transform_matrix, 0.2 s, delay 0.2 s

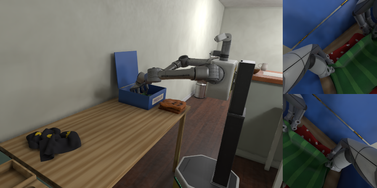R 758 -100 832, -19 0 -98, 97 12 -19, 0, tips 16 38 135, 25 53 135, 3 55 136, -11 51 131. L 756 84 832, -19 0 -98, -98 11 19, 0, tips 17 -38 134, 26 -54 136, 5 -54 136, -11 -51 132. Base. Camera -110 1571 1426, 46 -84 -31, -86 -50 7
right matrix: -0.119 0.974 -0.193 0.758 0.993 0.121 -0.001 -0.100 0.023 -0.191 -0.981 0.832; gripper: 0.000; thumb: 0.016 0.038 0.135; index: 0.025 0.053 0.135; middle: 0.003 0.055 0.136; ring: -0.011 0.051 0.131
left matrix: -0.106 -0.976 -0.191 0.756 -0.994 0.108 0.001 0.084 0.019 0.190 -0.982 0.832; gripper: 0.000; thumb: 0.017 -0.038 0.134; index: 0.026 -0.054 0.136; middle: 0.005 -0.054 0.136; ring: -0.011 -0.051 0.132
base: 0.000 0.000 0.000

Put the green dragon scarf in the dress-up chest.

right matrix: -0.112 0.978 -0.177 0.769 0.994 0.113 -0.003 -0.100 0.017 -0.176 -0.984 0.823; thumb: 0.023 0.083 0.111; index: 0.018 0.028 0.122; middle: 0.006 0.040 0.128; ring: -0.011 0.052 0.131
left matrix: -0.108 -0.978 -0.176 0.768 -0.994 0.109 0.001 0.084 0.019 0.175 -0.984 0.823; thumb: 0.023 -0.082 0.111; index: 0.017 -0.028 0.122; middle: 0.005 -0.039 0.128; ring: -0.011 -0.052 0.132
